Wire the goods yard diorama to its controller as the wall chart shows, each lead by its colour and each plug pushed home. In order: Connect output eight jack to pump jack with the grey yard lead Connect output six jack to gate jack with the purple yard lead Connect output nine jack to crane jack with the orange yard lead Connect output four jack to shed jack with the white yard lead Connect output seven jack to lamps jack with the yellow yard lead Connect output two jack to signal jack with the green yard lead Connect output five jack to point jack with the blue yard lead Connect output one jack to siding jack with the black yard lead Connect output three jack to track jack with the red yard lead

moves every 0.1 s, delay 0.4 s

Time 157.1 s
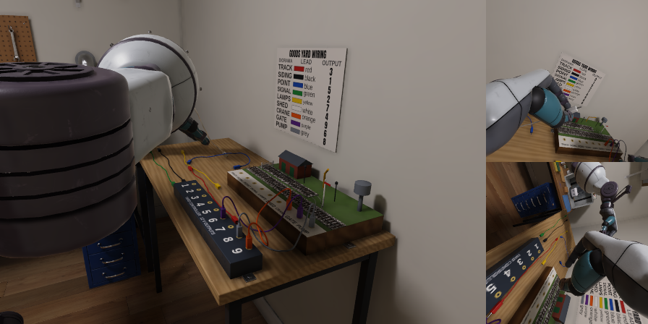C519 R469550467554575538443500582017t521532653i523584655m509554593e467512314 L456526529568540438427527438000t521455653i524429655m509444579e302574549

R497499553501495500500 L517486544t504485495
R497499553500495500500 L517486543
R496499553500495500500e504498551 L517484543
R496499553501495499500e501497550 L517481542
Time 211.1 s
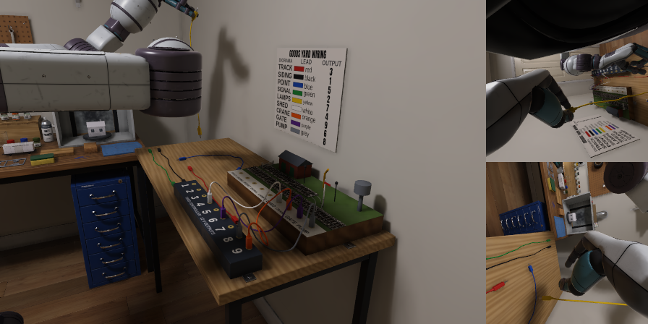C519 R434549552539575554419500559018t522531653i523584655m508555593e466509401 L453464568579558480524501597000t522455653i524429656m509444578e353505564

hold
hold
hold
hold
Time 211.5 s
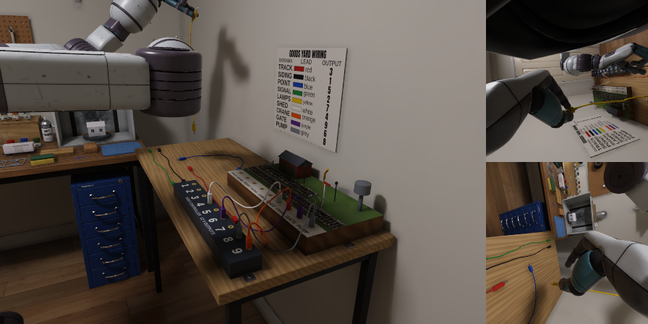C519 R434549552539575554419500559018t522531653i523584655m508555593e466509401 L453464568579558480524501597000t522455653i524429656m509444578e353505564

hold
hold
hold
hold
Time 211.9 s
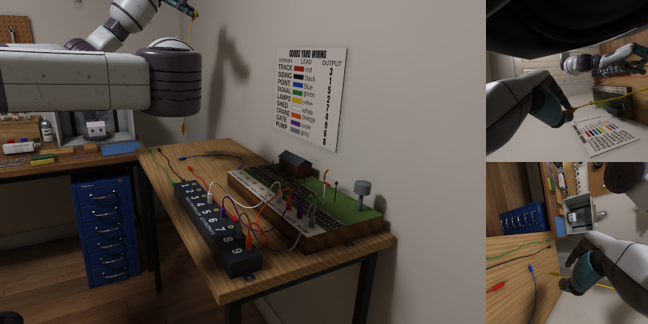C519 R434549552539575554419500559018t522531653i523584655m508555593e466509401 L453464568579558480524501597000t522455653i524429656m509444578e353505564

hold
hold
hold
hold
